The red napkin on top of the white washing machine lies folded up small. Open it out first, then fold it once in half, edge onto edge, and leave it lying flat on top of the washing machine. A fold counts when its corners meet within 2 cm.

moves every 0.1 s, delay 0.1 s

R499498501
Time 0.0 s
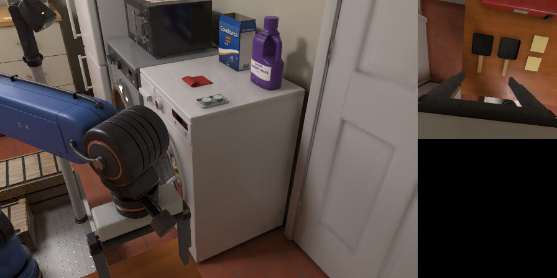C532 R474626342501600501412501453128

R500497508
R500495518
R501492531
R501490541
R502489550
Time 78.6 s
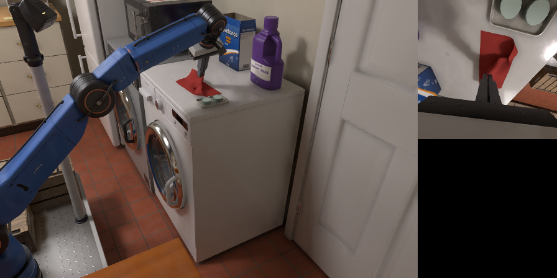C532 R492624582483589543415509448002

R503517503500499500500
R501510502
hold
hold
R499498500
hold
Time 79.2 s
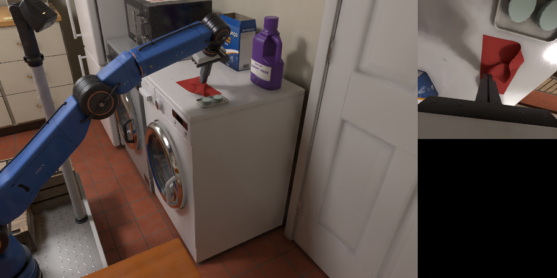C532 R494631583482589543416509447002

R499498500500500500512
hold
hold
hold
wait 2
R501499502500500499500
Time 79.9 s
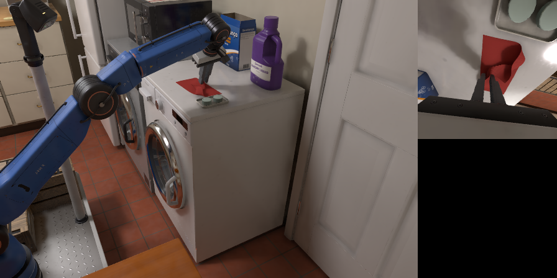C532 R494631583482589543416508447014

R507501505502500495500
R512501508504500493500
R514499508506500491500
R514497508505500492500
R511489506505500492500
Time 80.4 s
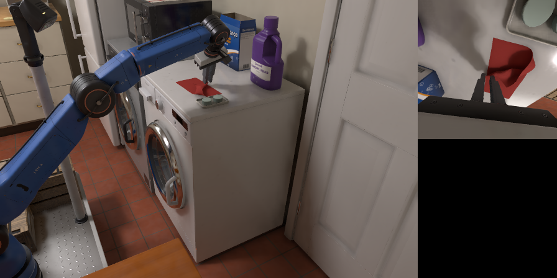C532 R499632586491587548417520448014

R508483503504501494500
R503477498503503495500
R500476494501506498500
R497473490499510501500
R497475486497513504500
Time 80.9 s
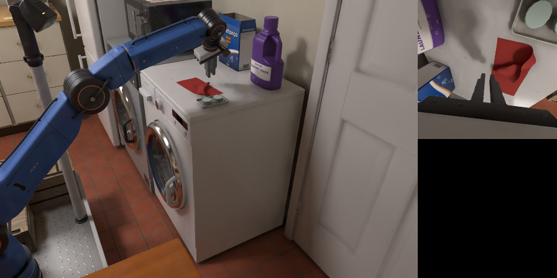C532 R502623586500585552416528454014

R495480485496513506500
R495487484495514508500
R495489484495514508500
R494489485495513508500
R494489486496512507500
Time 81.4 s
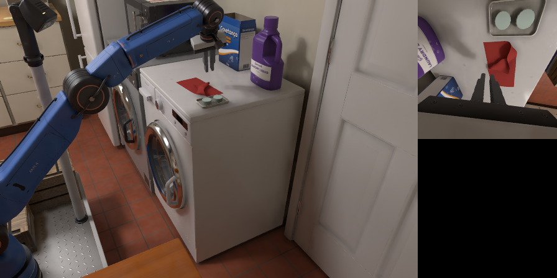C532 R501615577501589545404514474014

R495492489497510507500
R496492491497507505500
R498496495498504503500
R498498498499502501500
hold
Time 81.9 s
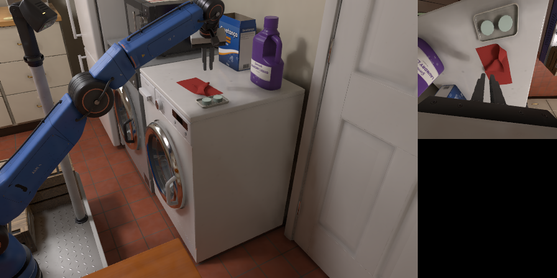C532 R499612573499591541401504487014

hold
hold
hold
R495500502498503500500
R491503504497506501500
R486506507495510501500
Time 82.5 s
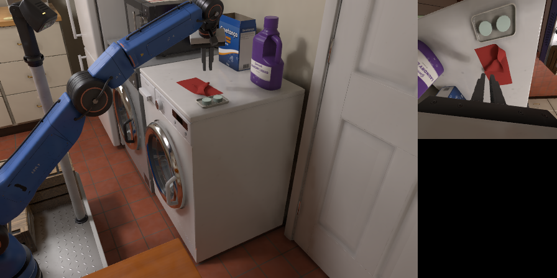C532 R498613573499592539401504490014

R485509507494513501496
R482510509493515501500
R481511509492516502500
R481511510492516502500
R481511510492516502500
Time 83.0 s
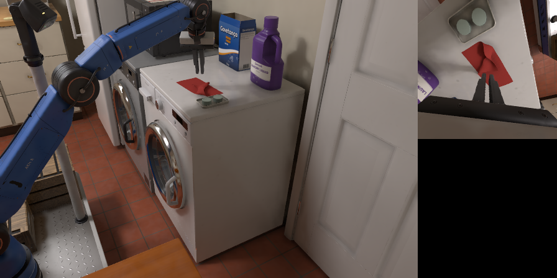C532 R490619577504596528401500514010

R480511509492516502500
R480511509492516502500
R481510508492514501503
R483511507493513501503
R487515505495509501503
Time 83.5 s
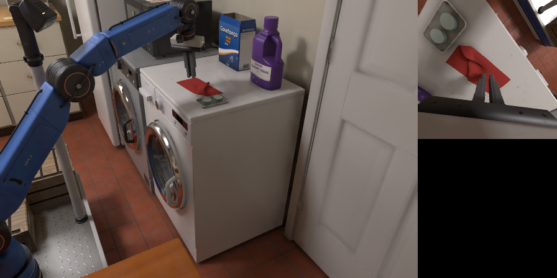C532 R481625582507599513409501540010

R492519503497506501490
R496519502
R498516501
R499509500
hold
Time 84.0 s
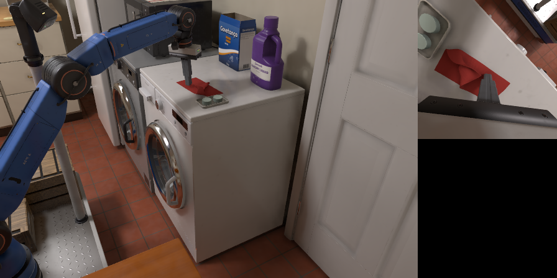C532 R479635583506599508412501547000

hold
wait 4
R499499500
R499500500
hold
R499499500
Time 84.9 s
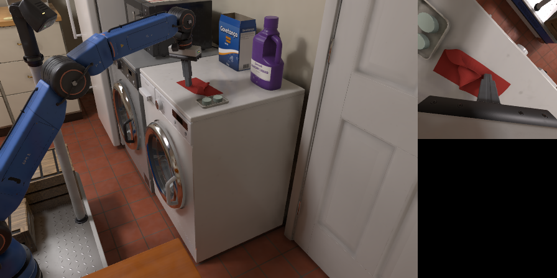C532 R479636583506599509412501547000

R499499500
hold
R499499500
R499499500
R499500500
hold
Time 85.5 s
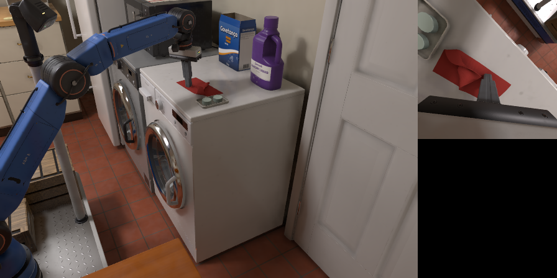C532 R479636583506599509412501547000

R499498500
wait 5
R498500501
R498501501499500499520
R502501499
R506501497500500500538
R509501495
R508501496500500501523
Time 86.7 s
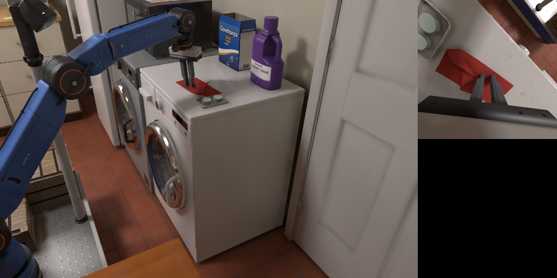C532 R480636582507599508412502547032

R509501495500500500500
R509501495500500499518
R510501495
R509501496500500499517
R510501495
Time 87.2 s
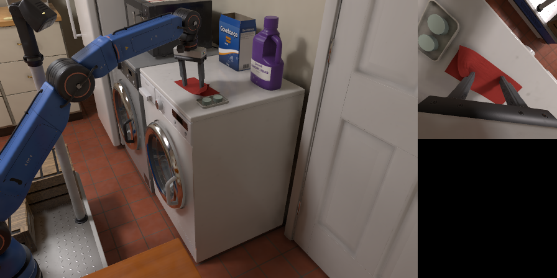C532 R484636580506599509412501547074

R509501495499500499518
R510501495
R509501495499500499517
R510501494
R509501495
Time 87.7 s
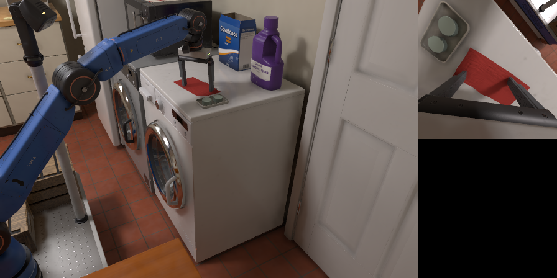C532 R489636577505599509412501547127

R507501497
hold
hold
hold
R500492500
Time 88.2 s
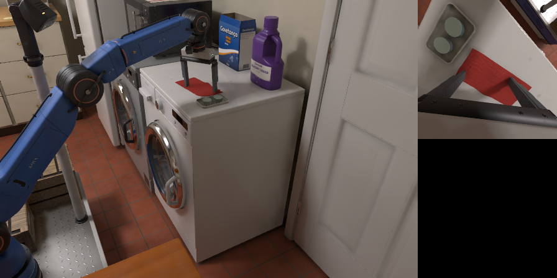C532 R492636576505599509412501547127

R500483500500501499500
R497470501501501498500
R494462502503500498500
R490455504505500497500
R489455505506500496500
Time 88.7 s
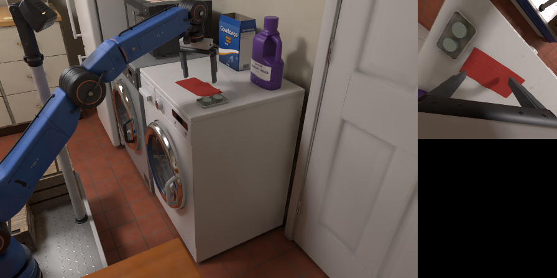C532 R491624576508599511412501548127

R488458505507500496500
R489464504506500496500
R492472502505500497500
R494480503
R497489501502500499500
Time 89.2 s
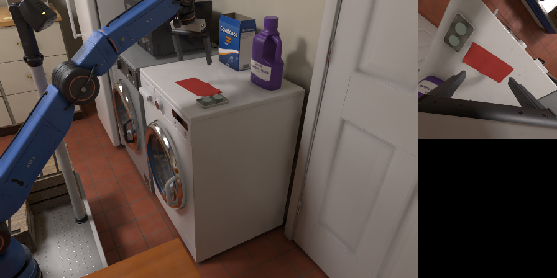C532 R486606578514597521412502548127

hold
hold
hold
hold
hold
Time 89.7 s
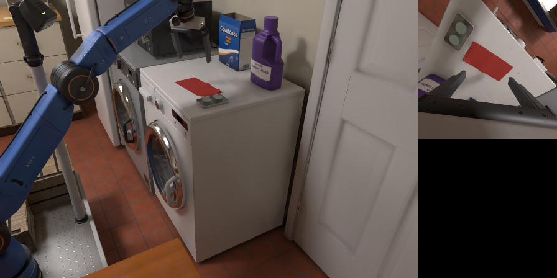C532 R486605578514596522412502548127

R503508499499498501490
R509518499498496501471
R516530498496494502500
R519535497496493502462
R520539497496492502500
R517535497496493502500
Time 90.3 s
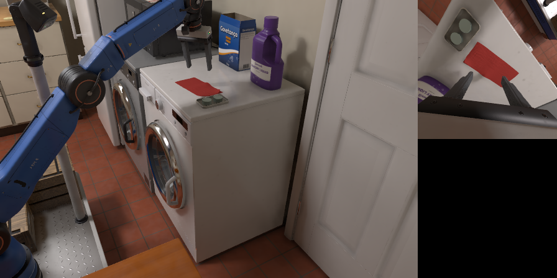C532 R492616577510598519409501541082

R511531499496496502500
R506526500497498501500
R500520500497499500500
R498515499
R499509500499500500500
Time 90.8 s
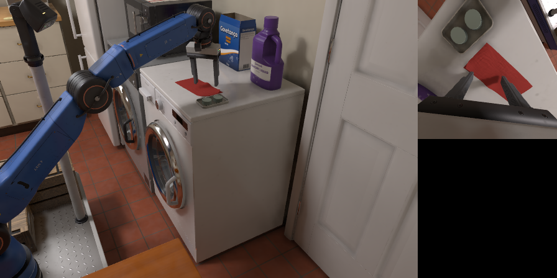C532 R498632576506599514406501534082

hold
hold
hold
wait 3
R498499501
hold
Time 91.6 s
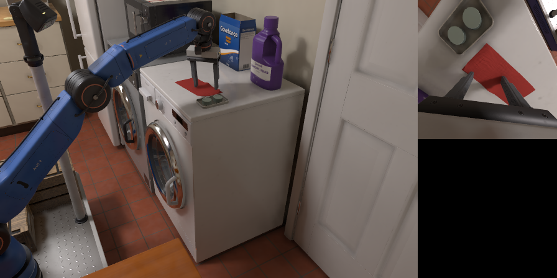C532 R498635576506599513406501534082

R499499500
R499499500
R499500500
R499499500500500500497
R499499500500500500496
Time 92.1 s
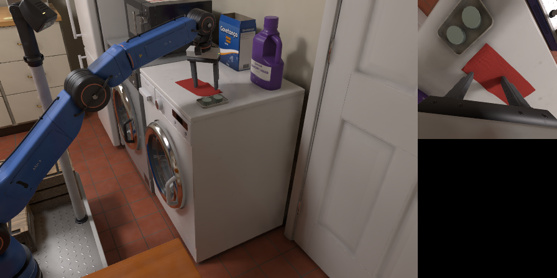C532 R498635577506599513406501534082

R499499500500500500508
R498500501
hold
R499498500
hold
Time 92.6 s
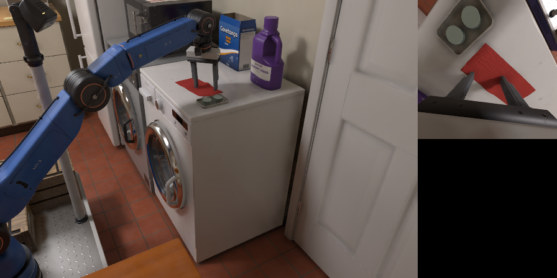C532 R498636577506599513406501534078

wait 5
R499500500
R499501500499500500512
R502501499
R504501498500500500524
R506501497
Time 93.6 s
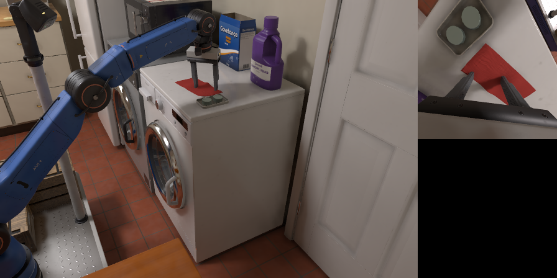C532 R498636576505599512406501534083

R506501498500500499512
R507500499499500499500
R506501499
R504501499
hold
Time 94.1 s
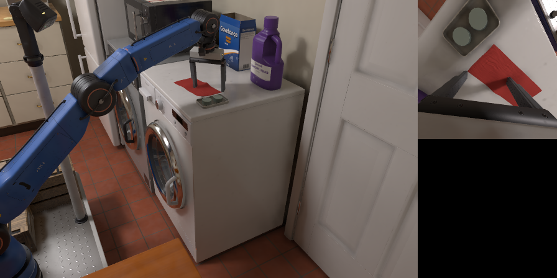C532 R501636575505599513406500534116

hold
hold
hold
hold
R500490501501500498500
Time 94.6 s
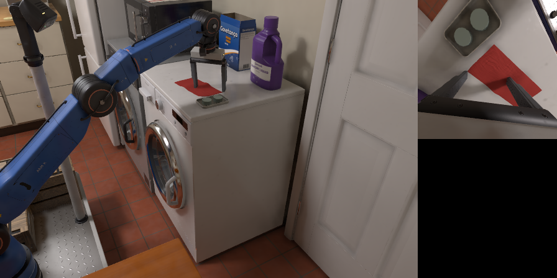C532 R502636575505599513406500534116

R499479501503500497500
R493465501504500496500
R486457501505500497500
R478453502506500498500
R474454502506500499500
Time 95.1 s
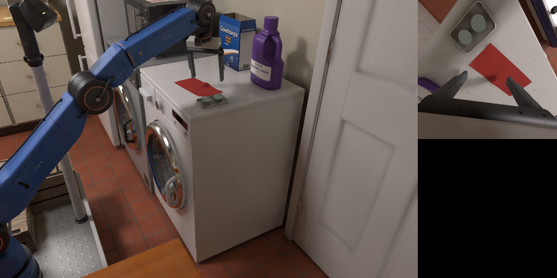C532 R498622575509598519406502534116

R473456503506499499500
R476462503505499499500
R481471502504500499500
R487480501503500500500
R493489500
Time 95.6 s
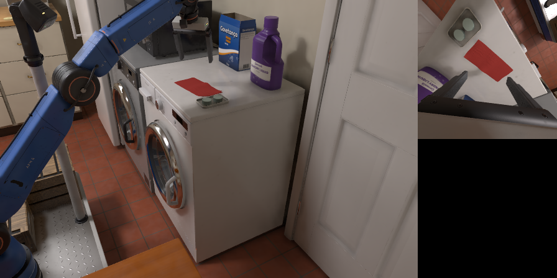C532 R487604576511596528406501534116

hold
hold
hold
hold
hold
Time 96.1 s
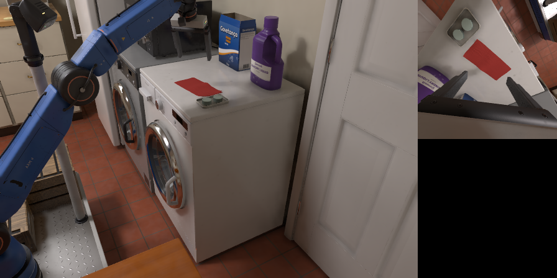C532 R486602576510595528406500534116

hold
hold
hold
hold
hold
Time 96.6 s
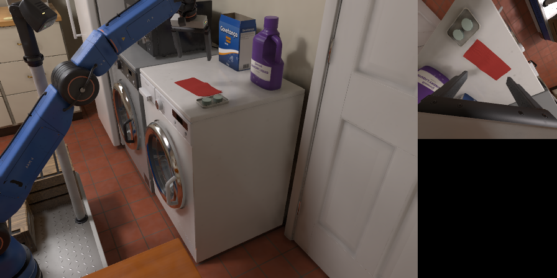C532 R486602576510595528406500534116

done
